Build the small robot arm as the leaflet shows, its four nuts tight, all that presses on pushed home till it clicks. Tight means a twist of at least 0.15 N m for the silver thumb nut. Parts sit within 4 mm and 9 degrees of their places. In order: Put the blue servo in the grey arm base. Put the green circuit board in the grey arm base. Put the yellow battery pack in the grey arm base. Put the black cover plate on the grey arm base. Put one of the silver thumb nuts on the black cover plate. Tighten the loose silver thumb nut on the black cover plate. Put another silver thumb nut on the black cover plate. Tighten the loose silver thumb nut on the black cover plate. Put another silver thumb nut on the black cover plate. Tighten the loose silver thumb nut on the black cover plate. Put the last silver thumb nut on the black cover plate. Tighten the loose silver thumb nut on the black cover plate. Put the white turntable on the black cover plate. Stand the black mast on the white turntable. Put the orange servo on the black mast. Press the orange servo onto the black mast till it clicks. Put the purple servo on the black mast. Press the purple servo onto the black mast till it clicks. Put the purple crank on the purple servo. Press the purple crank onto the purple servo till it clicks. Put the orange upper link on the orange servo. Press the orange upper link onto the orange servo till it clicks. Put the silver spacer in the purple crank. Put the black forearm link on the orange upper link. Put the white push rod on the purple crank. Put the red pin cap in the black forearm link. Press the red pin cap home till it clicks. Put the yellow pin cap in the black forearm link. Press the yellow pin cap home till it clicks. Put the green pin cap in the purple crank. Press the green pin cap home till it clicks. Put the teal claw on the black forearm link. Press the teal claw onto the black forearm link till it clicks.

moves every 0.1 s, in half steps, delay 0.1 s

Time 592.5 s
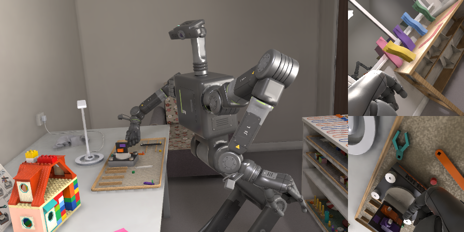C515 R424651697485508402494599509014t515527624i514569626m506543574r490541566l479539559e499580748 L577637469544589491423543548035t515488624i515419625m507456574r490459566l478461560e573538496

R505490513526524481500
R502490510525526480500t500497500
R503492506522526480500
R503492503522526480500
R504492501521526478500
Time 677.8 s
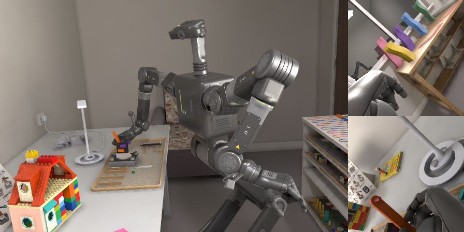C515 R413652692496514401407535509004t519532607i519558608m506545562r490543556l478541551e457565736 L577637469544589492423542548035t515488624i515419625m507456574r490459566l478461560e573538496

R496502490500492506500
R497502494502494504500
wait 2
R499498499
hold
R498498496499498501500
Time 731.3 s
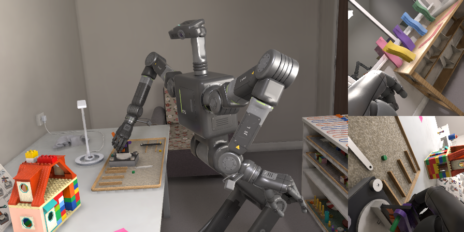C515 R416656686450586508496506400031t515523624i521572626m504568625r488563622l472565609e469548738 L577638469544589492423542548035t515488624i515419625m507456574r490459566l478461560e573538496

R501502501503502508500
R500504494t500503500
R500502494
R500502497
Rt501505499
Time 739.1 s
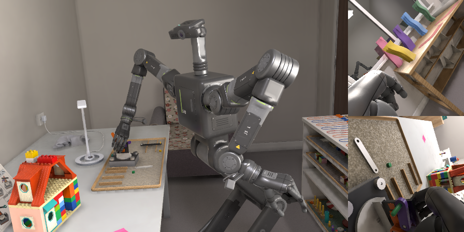C515 R414656686455589494517502402047t515516624i521578625m504578625r488577622l472579609e455541726 L577637469544589492423542548035t515488624i515419625m507456574r490459566l478461560e573538496

R497500500t500504500m500495500r500495500l500494500
Rt500504500i500496500m500495500r500494500l500494500
Rt500504500i500496500m500495500r500494500l500495500
Rt500504500i500501500m500495500r500494500l500495500
Rt500499500m500495500r500494500l500495500
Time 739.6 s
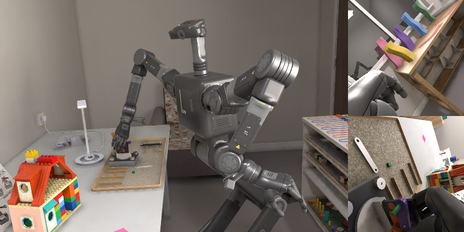C515 R414656686455589494517502401035t515521625i521573625m504570625r488569622l472570609e455541726 L577637469544589492423542548035t515488624i515419625m507456574r490459566l478461560e573538496

Rt500499500i500501500m500495500r500494500l500495500
Rm500495500r500494500l500495500
Ri500501500m500495500r500494500l500495500
Rm500495500r500494500l500495500
Rm500494500r500494500l501495500
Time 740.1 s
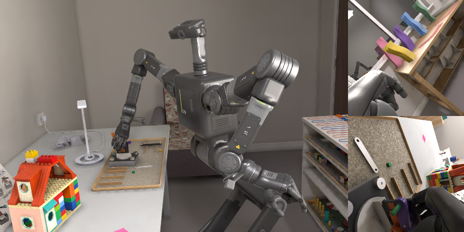C515 R414656686455589494517502401033t515521625i521574625m504564625r488561622l472563609e455541726 L577637469544589492423542548035t515488624i515419625m507456574r490459566l478461560e573538496

Rm500494500r500494500l501495500
Rm500494499r500495499l500495500
Rm500493499l500496500
Rm500494499
Rt501507499i500499500m501498499r500509500l500508500
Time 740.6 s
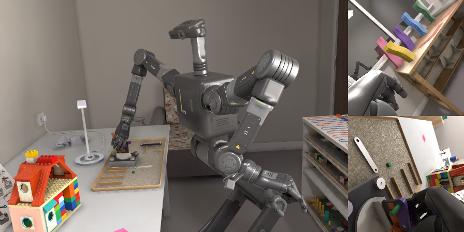C515 R414656686455589494517502401030t515520625i521575625m504556626r488552622l472555609e455541726 L577637469544589492423542548035t515488624i515419625m507456574r490459566l478461560e573538496

Rt501510498i500498500
Rt501510499i500497500m501497498
Rt500507499i500497500m500495498r500501500l500501500
Rt500507499m500495498
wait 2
Rt501507499
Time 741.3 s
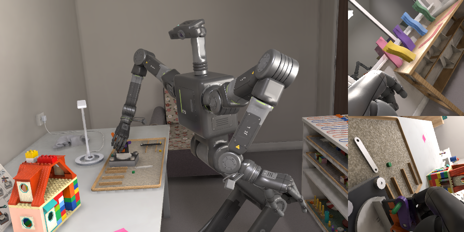C515 R414656686455589494517502402026t515524625i521573625m504557626r488559621l472561609e455541726 L577637469544589492423542548035t515488624i515419625m507456574r490459566l478461560e573538496

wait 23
Rm500496498
hold
hold
Rm501495498
hold
Rm501496499
hold
hold
Rm500496498
hold
Rt502507499
hold
hold
Rt501507499
hold
hold
R500500500501504501500
R501500499504508501500
R501500499504508501500
hold
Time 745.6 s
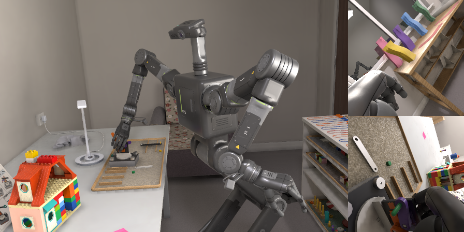C515 R414656686454589497514504401026t514524625i521573625m504557626r488559621l472561609e456541727 L577637469544589492423542548035t515488624i515419625m507456574r490459566l478461560e573538496

Rt502507499
hold
hold
hold
hold
hold
hold
Rt503507499
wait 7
R500500500501502501500
R501498499504508501500
R504498498506512503500
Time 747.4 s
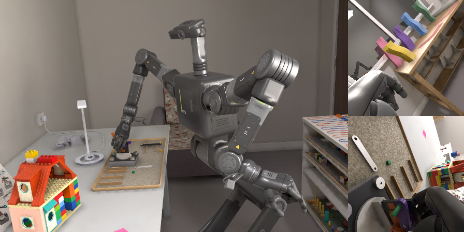C515 R414656686453588498513504401027t515523625i521573625m504557626r488559621l472561609e457541728 L577637469544589492423542548035t515488624i515419625m507456574r490459566l478461560e573538496

R504498498504510501500
hold
hold
hold
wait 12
R501500501500506500500
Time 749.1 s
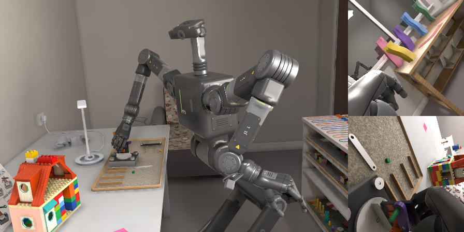C515 R415656686452588503507507400027t515523625i521573625m504557627r488559621l472561609e461542731 L577637469544589492423542548035t515488624i515419625m507456574r490459566l478461560e573538496

R503500500497510500500
R504502501496514502500
R504502501496514502500
R504502501494514500500i500499500
R504502501494512500500
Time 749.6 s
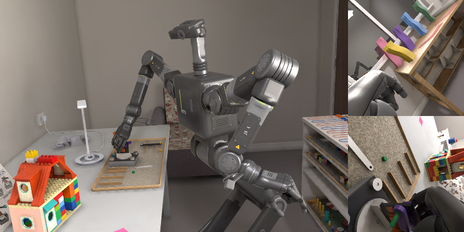C515 R415656686451587505498505400027t515524625i521573625m504558627r488559621l472561609e466545735 L577638469544589492423542548035t515488624i515419625m507456574r490459566l478461560e573538496

hold
R503502500
hold
hold
Rt502511498i500497499m501490495
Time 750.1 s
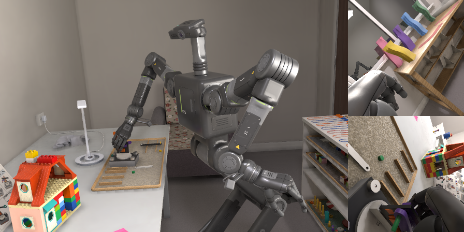C515 R415656686451587505493502400027t515524625i521572625m504559627r488559621l472561609e469548737 L577637469544589492423542548035t515488624i515419625m507456574r490459566l478461560e573538496

Rt504526492i500489497m501486493
Rt506543481i499480494m501481490
Rt507549474i499476492m502479488
hold
Rt509548474i500474491m505477488r500499500l500498500
Rm505476488
hold
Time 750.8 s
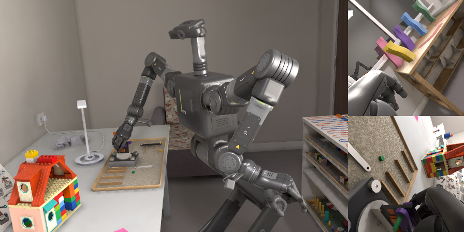C515 R416656686451587505494502400022t514527624i521571625m502559627r488558621l472560609e469548737 L577637469544589492423542548035t515488624i515419625m507456574r490459566l478461560e573538496

hold
hold
R499500499500500500500m502475486
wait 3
Rt504531489i499484496m501484493
Rt500506499i500497500m500497499
Rt500499500i500501500m500501500r500501500l500501500
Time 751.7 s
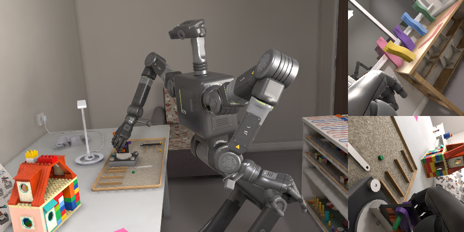C515 R415656686451587505494502400023t516527624i522571625m505559627r488558621l472559609e469548737 L577637469544589492423542548035t515488624i515419625m507456574r490459566l478461560e573538496

Rt500499500i500501500m499501500r500502500l500502500
Rt500499499i500502499m500502499r500503500l500503500
R500500500t500499499i500502499m500502499r500503500l500503500
Rt500494499i499508500m500509498r500511500l500509500
Rt500491500i499513501m501517498r500512500l498517500
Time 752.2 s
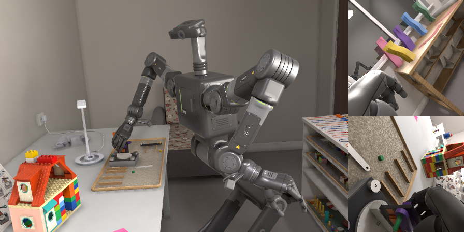C515 R415656686451587505493502400029t515524624i522574624m504562627r488560621l472562609e469548738 L577637469544589492423542548035t515488624i515419625m507456574r490459566l478461560e573538496

Rt500489501i499515501m501523497r500516501l500516500
Ri500508500m500519497r500513500l501511500
Ri500502500m499506500l502507500
Rt500499500i500497500m499497501
Ri500496500r500501500
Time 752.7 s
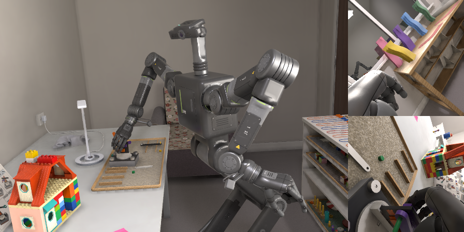C515 R416656686451587505493502400060t515512625i521589625m504586624r488580622l472581609e469548738 L577637469544589492423542548035t515488624i515419625m507456574r490459566l478461560e573538496

Ri500496500
Ri500496500
Ri500496500
hold
hold
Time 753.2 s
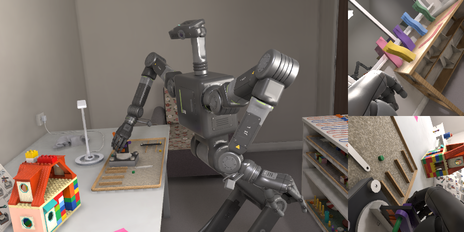C515 R415656686451587505493502400055t515512624i521583625m504582625r488582621l473584609e469548738 L577637469544589492423542548035t515488624i515419625m507456574r490459566l478461560e573538496

R506490500
R514478500501502499500
R518468498
R518466498
R520460497
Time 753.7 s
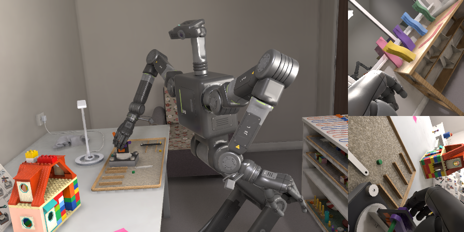C515 R418653686452587506493503400055t515512624i521582625m504582625r488582621l473584609e471544737 L577637469544589492423542548035t515488624i515419625m507456574r490459566l478461560e573538496

R523454497
R525448497
R528448496
R520464497
hold
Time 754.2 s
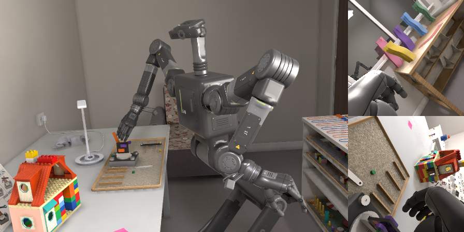C515 R425640686451587506492503400055t515512624i521582625m504582625r488582621l473584609e477530732 L577637469544589491423542548035t515488624i515419625m507456574r490459566l478461560e573538496

hold
hold
hold
Rm500499500
Rt500496501i499505501m500491497r500496499l500499500
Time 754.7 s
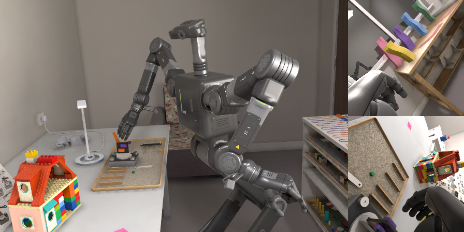C515 R426639685452587506493503400055t515512624i521582625m504582625r488582621l473584609e478528730 L577637469544589492423542548035t515488624i515419625m507456574r490459566l478461560e573538496

Rt500488501i497514501m501475485r500482492l502487499
Rt500481499i495520499m502467466r502462471l505464487
Rt500481498i495517497m502475460r502465454l506457465
Rm502488471r502481457l504473455
Rl501493467
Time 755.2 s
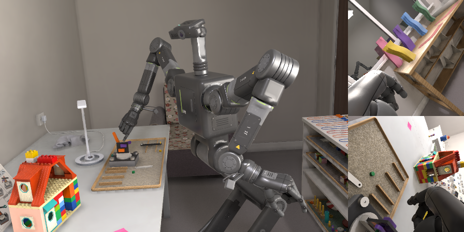C515 R426639685452587506493503400068t515491624i516604625m506545585r490541582l479540584e478528730 L577638469544589492423542548035t515488624i515419625m507456574r490459566l478461560e573538496

Rm500498493l500500488
Rm500500495l501500498
Rr500500499l501500498
hold
hold
Rl500500499
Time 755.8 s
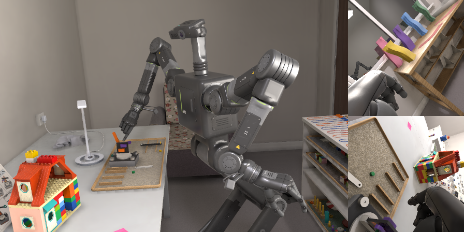C515 R426639685452587506493503400070t515488623i515603625m506544574r490540566l479539560e478528730 L577638469544589492423542548035t515488624i515419625m507456574r490459566l478461560e573538496

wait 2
R499504518496504502500t500510502i500495501
R501508537494508503500t500515502i500489501
R501510559492512503500t500515499i500489500
R500512575490516504500t500510494e503500500
R499514591490524502500t500509488i500493490
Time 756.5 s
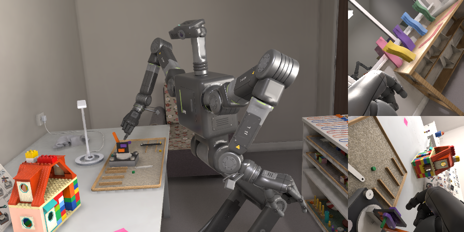C515 R426640692450587505488499401050t515502625i515592626m506544574r490540566l479539560e479528731 L577638469544589492423542548035t515488624i515419625m507456574r490459566l478461560e573538496

R501520598492528500500t501510484i501489482
R502526602491530497500t501510488i501490484
R505534599494532494500t501512493i501490491
R508540596496532490500t501510498i501489498
R511544593498530487500t500505499i500495500
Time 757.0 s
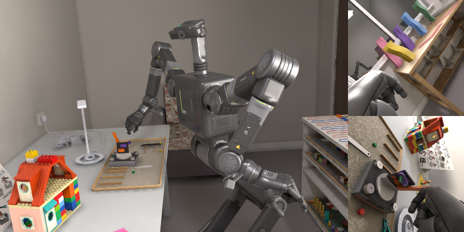C515 R428647719454588511462491408023t516521607i517574607m506544574r490540566l479539560e479532733 L577637469544589492423542548035t515488624i515419625m507456574r490459566l478461560e573538496

R514544593498526484500t500501500i500495500
R515542594498522484500t500499500i500498500
R512536597498514484500
R511532599498508484500
R508528602498504482500t501504499i501495499m500500499r500501499l500501498
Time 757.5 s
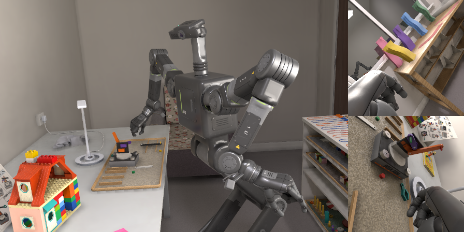C515 R432658744468593515445495417018t517523607i517568608m506544574r490540566l479539560e474541736 L577637469544589492423542548035t515488624i515419625m507456574r490459566l478461560e573538496

R507528597497500483500t500502500i500499500m500500501r500501500l500500499
R502532582495496485500t500503499i500498499m499500500
R500540564495494485500t500501500i500502500m500500501
R498540534498494490500
R499536513500496494500
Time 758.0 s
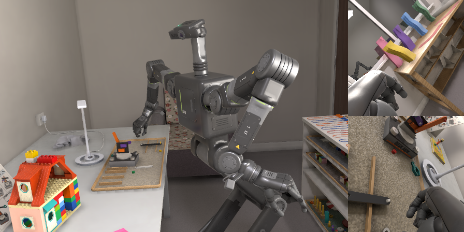C515 R434667765481598511446499416013t517527606i518566607m506544574r490541566l478539559e468557740 L577637470544589492423542548035t515488624i515419625m507456574r490459566l478461560e573538496

R499520501
R499506499
hold
hold
hold
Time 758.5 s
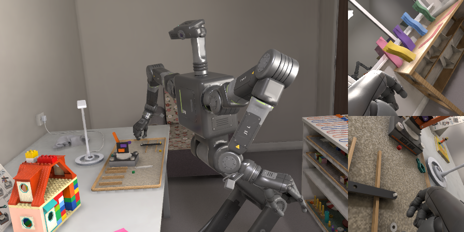C515 R434671766483598510447499415014t517527606i518567607m506544575r490541566l478539559e468563741 L577637469544589491423543548035t515488624i515419625m507456574r490459566l478461560e573538496

hold
hold
R499496499
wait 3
R500512497500502500500
R503524497
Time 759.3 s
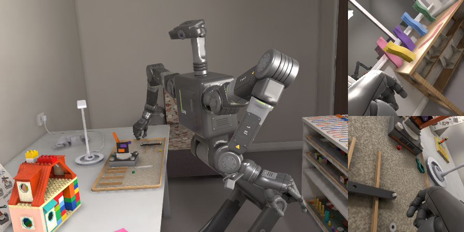C515 R434671766483598510447500415014t517527606i518567607m506544575r490541566l478539559e468562741 L577637469544589491423543548035t515488624i515419625m507456574r490459566l478461560e573538496

R503526497
R500520500501500501500
R499514499
R499512499
R499510499
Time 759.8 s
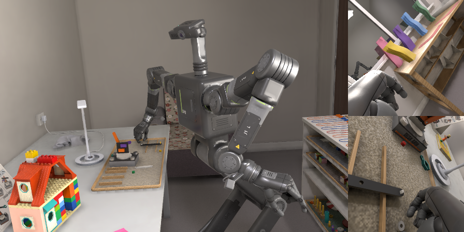C515 R435676766482598511446499416014t517527606i518567607m506544575r490541566l478539559e468567741 L577637470544589491423543548035t515488624i515419625m507456574r490459566l478461560e573538496

R499508499
R499504499
R499504499
hold
hold
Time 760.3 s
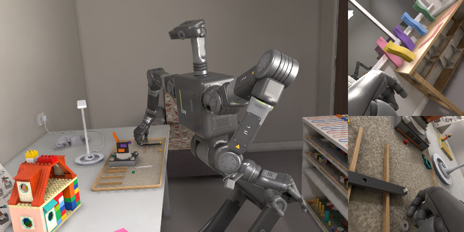C515 R435679766482598511446499416014t517527606i518567607m506544575r490541566l478539559e468569742 L577637469544589491423543548035t515488624i515419625m507456574r490459566l478461560e573538496

hold
R499500499
R499502499t501502500i500498500
Rt500505501i500496501
Rt500504500
Rt500503500i500495500
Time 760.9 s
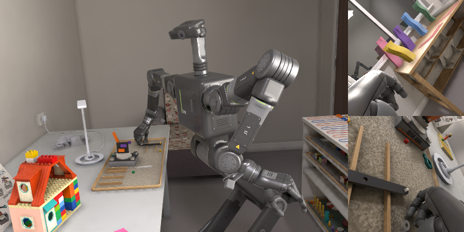C515 R435679766482598511446499416012t518527606i518566607m506544575r490541566l478539559e468570742 L577637469544589491423543548035t515488624i515419625m507456574r490459566l478461560e573538496

Rt500502500i500495500
Ri501495500
Rt500502500i501495500
Rt500499500i500499500
Rt500501498i500498498m500500499r500500499
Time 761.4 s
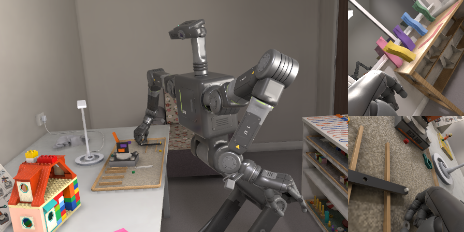C515 R435679766482598511446499416004t517532607i518559608m506544575r490541566l478539559e468570742 L577637469544589491423543548035t515488624i515419625m507456574r490459566l478461560e573538496

Rt500503498i500497498m500500497r500500497l501501498
Rt501503498
Rt501503499m500500497r500500497l501501497
Rm500500497r500500497
R499496499m500500497l500500498
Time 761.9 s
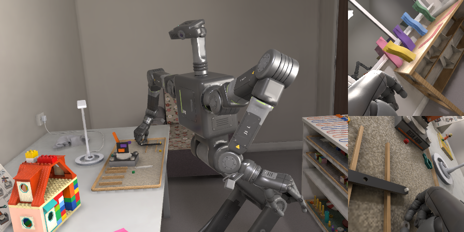C515 R435679766482598511446500416004t518533606i518559608m507544571r490541563l479540556e468569742 L577637469544589491423543548035t515488624i515419625m507456574r490459566l478461560e573538496

R499490499m500500497r500500497l500500498
R499482499i501496498m500500497l500501498
R499476499m500500497r500501498l500501498
R500474500r500501498
R499476499m500501498
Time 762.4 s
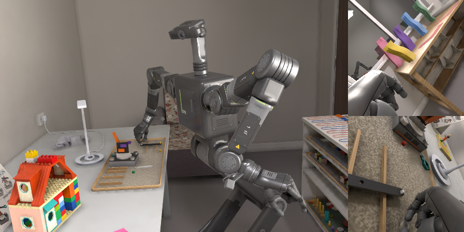C515 R435676766482598511446500416003t518533606i518559608m507544566r490541559l478541553e468567741 L577637469544589491423543548035t515488624i515419625m507456574r490459566l478461560e573538496

R499484499r500501498l500500499
Ri501495498
Rt500503498m500500499r500501499l500501499
hold
Rr500501499
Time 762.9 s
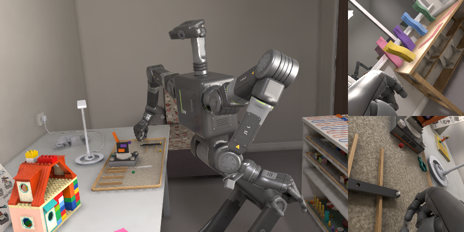C515 R435673766482598511446500416004t518533606i519559608m507545564r490542557l478541552e468564741 L577637469544589491423543548035t515488624i515419625m507456574r490459566l478461560e573538496

R500490497497502497500m500500499
R498472496493504496500
R496458493486508492500l500500499
R495452485478514488500t500504498
R494454475471516487500i501494497
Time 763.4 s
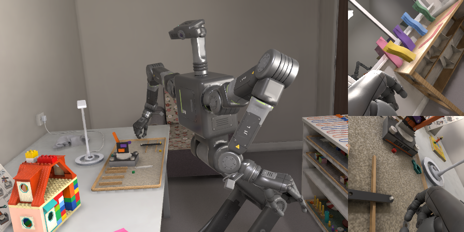C515 R435668765486599505443496418004t518533606i519559608m507545563r490543556l478542551e468561741 L577637469544589491423543548035t515488624i515419625m507456574r490459566l478461560e573538496

R492460465468518484500
R493470461467518482500
R493478458468518484500
R493482455468518484500
R492484454468518484500
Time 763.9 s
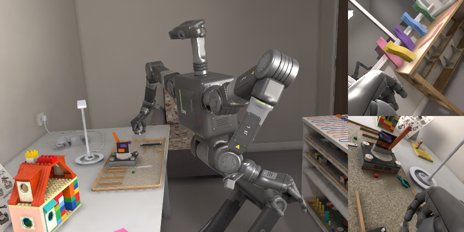C515 R434660754498598478429484431004t518533607i519559608m507545563r490543556l478542551e467559740 L577637469544589491423543548035t515488624i515419625m507456574r490459566l478461560e573538496

R492486451467516482500
R492490451468516484500
R493492449468518484500
R493492449468518484500
R495492448467518482500
